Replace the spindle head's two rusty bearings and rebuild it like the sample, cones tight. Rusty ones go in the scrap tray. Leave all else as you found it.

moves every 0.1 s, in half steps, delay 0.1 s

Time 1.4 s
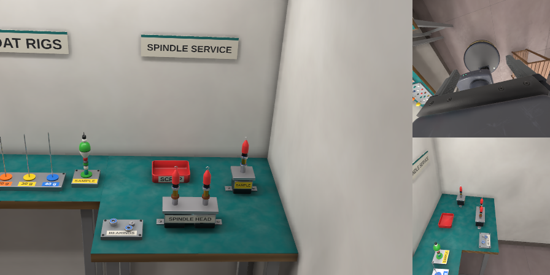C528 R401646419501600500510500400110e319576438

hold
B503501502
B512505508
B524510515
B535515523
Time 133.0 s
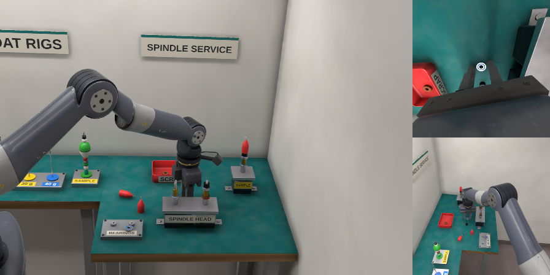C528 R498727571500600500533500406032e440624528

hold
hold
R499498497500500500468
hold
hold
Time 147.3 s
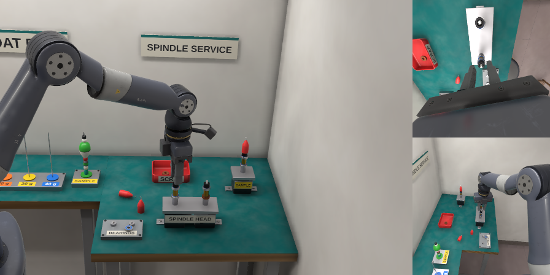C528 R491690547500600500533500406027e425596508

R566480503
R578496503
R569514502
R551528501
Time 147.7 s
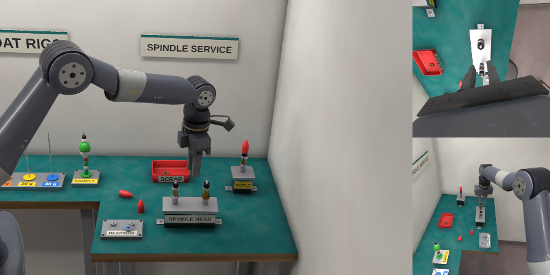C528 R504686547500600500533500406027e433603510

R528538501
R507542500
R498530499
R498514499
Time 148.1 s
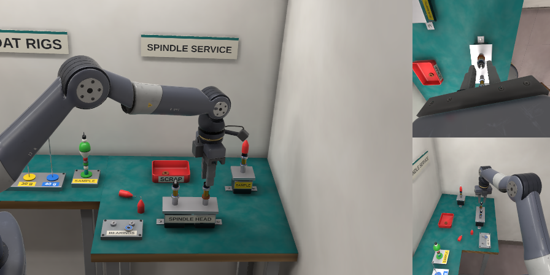C528 R512694548500600500533500406027e439610512

hold
R498500499
R498500499500500500473
hold
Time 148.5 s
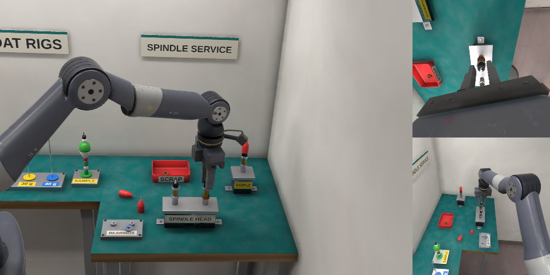C528 R512696548500600500533500406027e440611512

hold
R499498497
hold
hold
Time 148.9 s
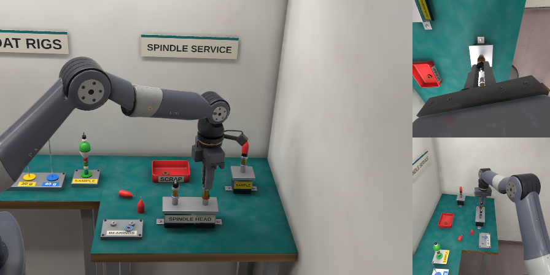C528 R512696548500600500533500406015e440611512

R498490499
R498480499
R498466499
R498456503
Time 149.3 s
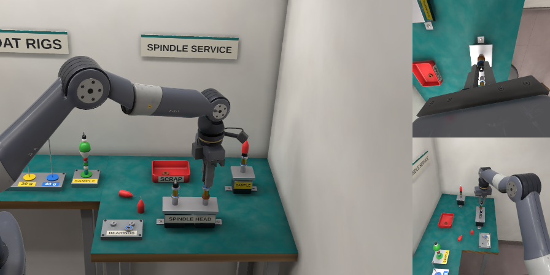C528 R511693548500600500533500406015e439610512

R495462527
R492482556
R491512576
R487538582
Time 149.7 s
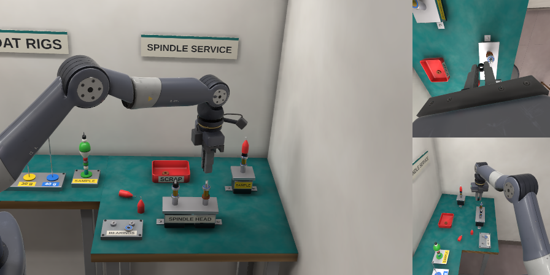C528 R511687557500600500533500406015e438611515

R488560573
R492574559
R495586539
R494592522
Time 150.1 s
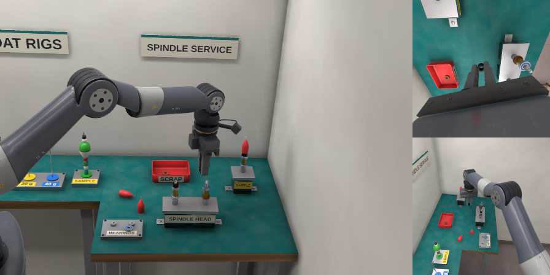C528 R509702572500600500533500406015e441622525

R496590507
R497582501
R498562499
R499540497
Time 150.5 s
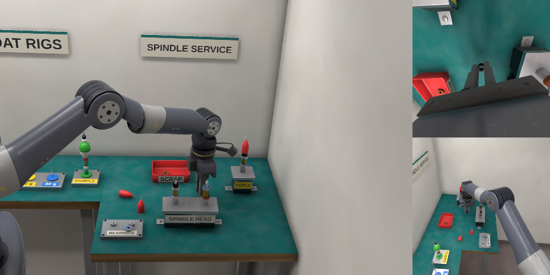C528 R508723574500600500533500406015e444632529

R499522497
R499512497
hold
R499498497500500500511
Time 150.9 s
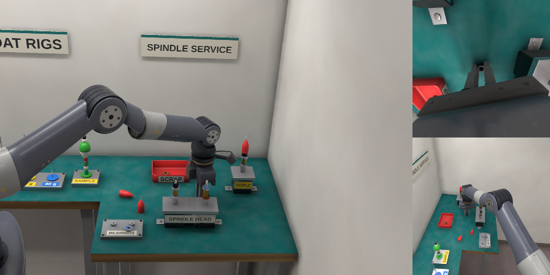C528 R508726574500600500533500406015e445634529

hold
hold
R498498499
hold
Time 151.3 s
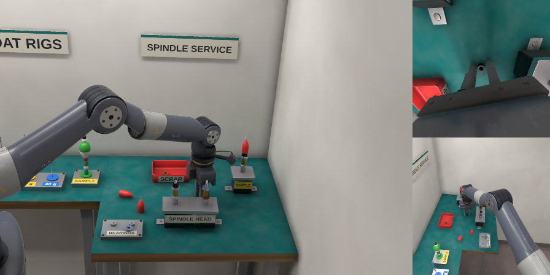C528 R508726574500600500533500406026e445634529

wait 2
R499486497
R499468497
R499442497
R499422497
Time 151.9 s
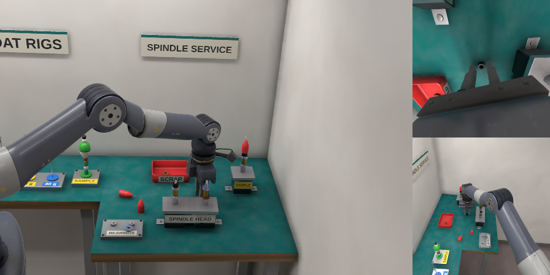C528 R508723574500600500533500406026e444632529

R501406491
R502400482500500500503
R504404463
R507416443
